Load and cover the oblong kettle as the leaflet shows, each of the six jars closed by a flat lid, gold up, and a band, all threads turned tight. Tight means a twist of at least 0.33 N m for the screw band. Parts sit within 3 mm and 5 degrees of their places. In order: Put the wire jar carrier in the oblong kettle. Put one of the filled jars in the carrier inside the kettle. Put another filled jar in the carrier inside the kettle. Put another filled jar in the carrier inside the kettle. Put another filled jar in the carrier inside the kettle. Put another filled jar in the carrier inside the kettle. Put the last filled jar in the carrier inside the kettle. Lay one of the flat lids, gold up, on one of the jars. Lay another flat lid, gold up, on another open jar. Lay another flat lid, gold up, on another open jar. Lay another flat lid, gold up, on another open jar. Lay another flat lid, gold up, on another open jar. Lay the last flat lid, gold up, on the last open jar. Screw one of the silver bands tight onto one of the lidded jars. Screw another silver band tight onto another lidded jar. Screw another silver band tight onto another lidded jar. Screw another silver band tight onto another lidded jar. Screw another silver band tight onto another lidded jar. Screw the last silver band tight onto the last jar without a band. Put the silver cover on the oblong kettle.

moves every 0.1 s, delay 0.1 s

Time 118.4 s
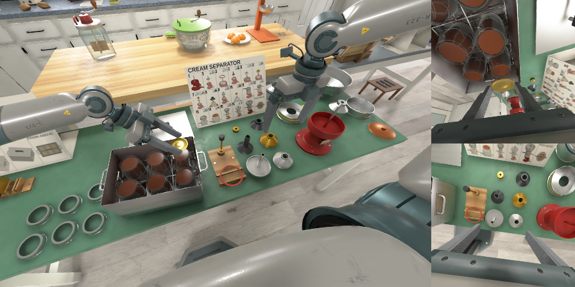C553 R557600347500600500595500532128e628498314 L468617339564577509486500599066e358559281

L500510499
L499521498
L499529498
L499529498
L499524499
L500519499
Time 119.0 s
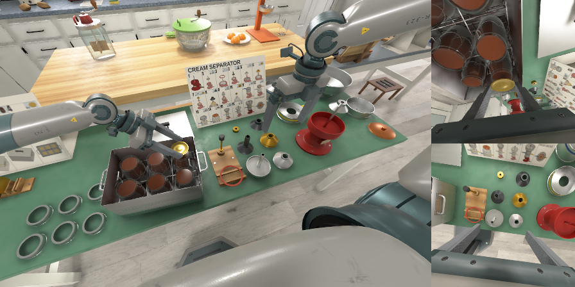C553 R557600347500600500595500532128e628498314 L468624339564577508487500599066e359564281

L500512499
hold
L499502499
hold
hold
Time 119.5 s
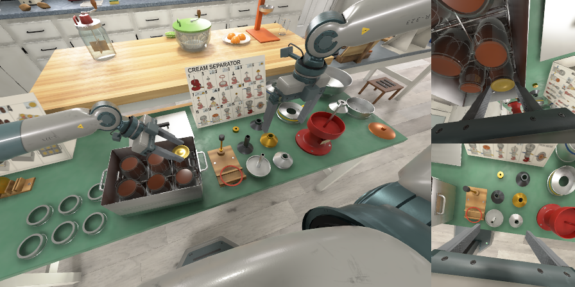C552 R557600347500600500595500532128e628498314 L468629339564577509487500599066e359567281

L499501499500500500510
L499501499500500500507
hold
hold
L500488499
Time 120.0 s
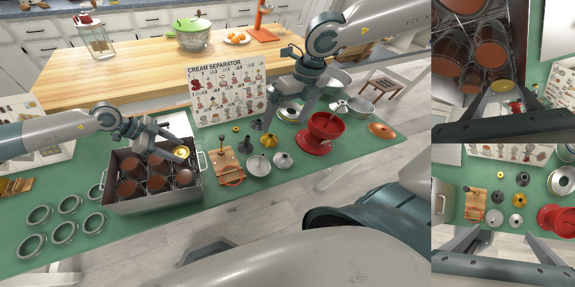C553 R557600347500600500595500532128e628498314 L468630339564576509487500599073e359567281

L500470499e499481502
L487458497499500504500
L463457495497500511500
L438468491495499517500
L420481489493499521500
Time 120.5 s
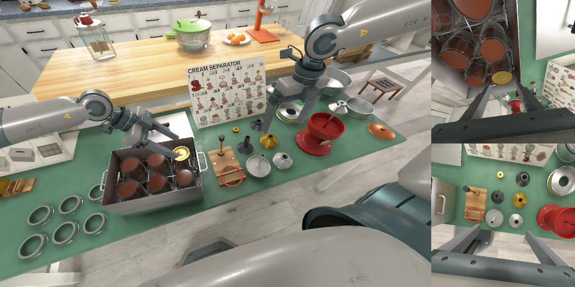C553 R557601347500600500595500532128e627498315 L463620339559580508486501599073e358560280

Re498500502 L411492488493498523500e483465477
L407500487493498524500e485470477
L405504487493498525500e487472478
L405506487493498525500
L405508487493498525509
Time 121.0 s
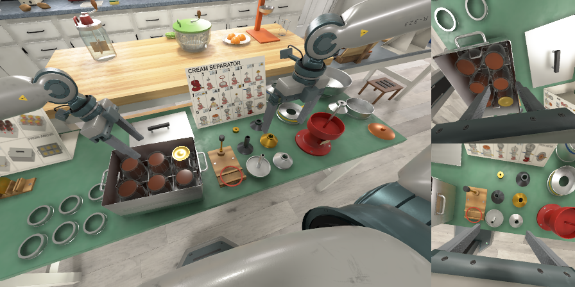C553 R557601347500600500595500532128e628498315 L430617334533594501483505598073e351547271

L404509487493498525500
L404510487493498525500e494488487
L404510487493498525500e494489487
L404511487494498525500e495492489
L404512488494498526500e496495491
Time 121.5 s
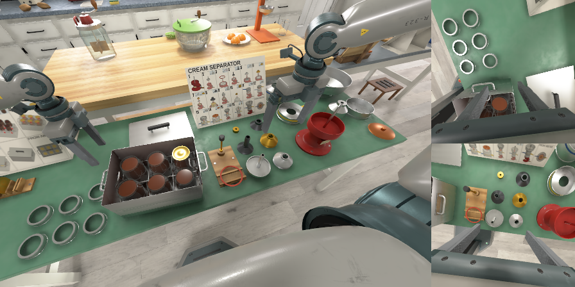C553 R557601347500600500595500532128e628498315 L394621330503600493478507597082e348541264

L405513488494498526500e497500494
L405513487495497526500e497501494
L406514488495498526500e497502494
L406514488495498526500
L406515488495498526500
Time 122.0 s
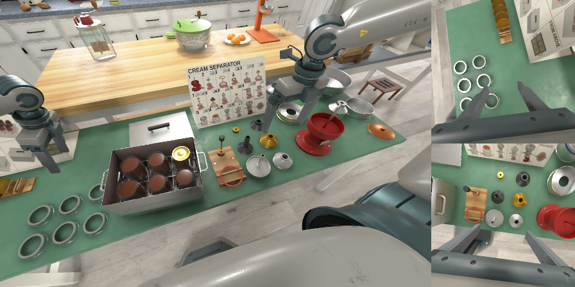C553 R557601347500600500595500532128e628498315 L358627326472595486473507596082e346541259

L407516488495498526500
L408519487496498526500
L409521487496499526500
L415526488496499525500e504519510
L424533489496500523500
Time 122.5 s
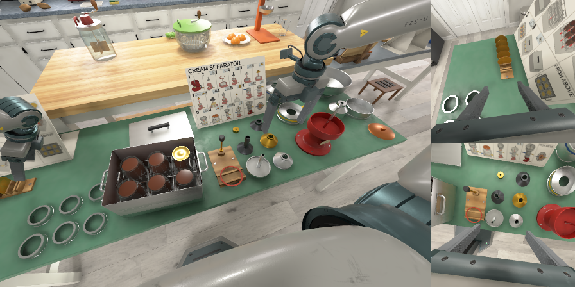C553 R557601347500600500595500532128e628498315 L323633321444580479468503595082e345545259

L437536490497500518500
L451535490
L465527491
L480517493
L491508496
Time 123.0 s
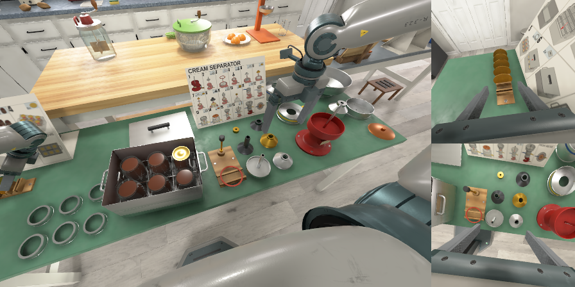C553 R557601347500600500595500532128e628498315 L302646317431567475467501594082e347553262

hold
hold
hold
L493506497e500510499
L487513495e499518495
L482517493
